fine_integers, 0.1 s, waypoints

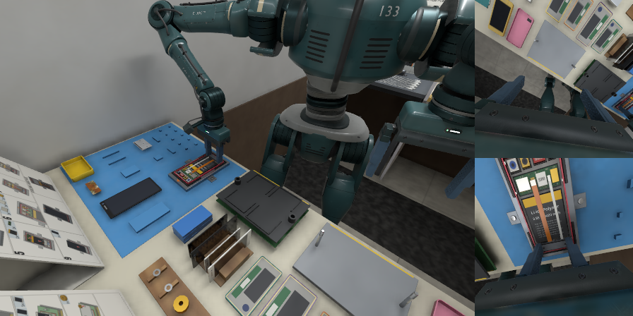R 201 -317 31, 1 0 -100, -35 -94 0, 45. L 384 159 271, 0 0 -100, 0 -100 0, 110. Base. Camera 763 -2 532, -73 -29 -62, -40 92 3
20064,-31747,3138,30886,-5579,139,4504,38449,15881,27129,31396,1,26,11000,0,0,0

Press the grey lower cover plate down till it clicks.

20059,-32272,4442,30953,-5409,74,4529,38578,15750,27200,31412,2,5,11000,31,27,8
